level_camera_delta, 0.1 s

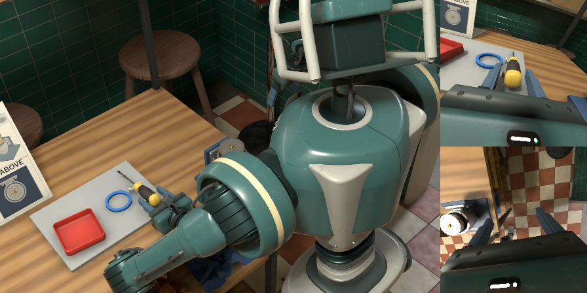R 129 978 1239, -20 96 19, 70 0 72, 90. L -242 1126 997, -65 15 74, 75 0 66, 51. Base. Camera 1172, -3 69 72, 100 5 0

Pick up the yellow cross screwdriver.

R500500500 L498504503500500500500 B500500500
